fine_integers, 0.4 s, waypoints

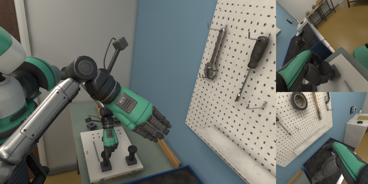R 535 -108 575, 34 66 -67, 82 -56 -13, 96, tips 15 -12 123, 21 106 124, 4 106 125, -13 107 122, -28 104 102. L 361 199 105, 0 1 -100, -40 92 1, 31, tips 15 -15 124, 15 -77 125, 7 -44 64, -10 -41 57, -22 -41 52. Base. Camera 510 -544 852, -3 90 -44, 99 8 11
53471,-10809,57549,-22461,-11060,-8955,9600,1494,-1204,12306,2112,10565,12424,394,10633,12532,-1255,10669,12162,-2814,10437,10222,36096,19898,10533,6425,-30741,-98,3066,1516,-1470,12441,1535,-7700,12545,664,-4373,6374,-975,-4090,5692,-2171,-4071,5179,0,0,0

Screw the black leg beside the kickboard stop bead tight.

53506,-10874,57526,-22454,-11059,-8953,9600,1492,-1200,12307,2112,10562,12425,393,10631,12533,-1256,10665,12164,-2815,10434,10224,35899,19739,10589,-6450,-30789,146,1601,1629,-3634,12047,1778,-5638,12054,663,-4443,6256,-1072,-4329,5565,-2186,-4217,5043,-8,8,-1
